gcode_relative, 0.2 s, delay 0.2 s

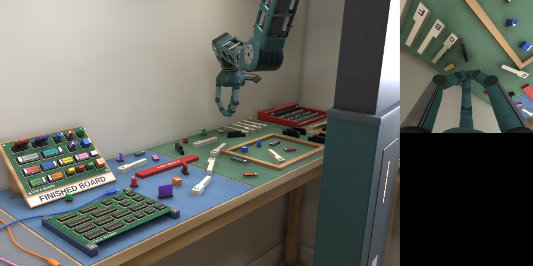R 432 -277 93, 3 3 -100, -12 99 3, 0, tips 0 -8 153, 7 4 154, -7 4 154. Base. Camera -404 1022 469, 57 -77 -28, -80 -60 2

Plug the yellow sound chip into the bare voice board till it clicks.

G91 G1 X15.8 Y-9.3 Z-13.2 A1.7 B-2.2 C0.6 S0.0
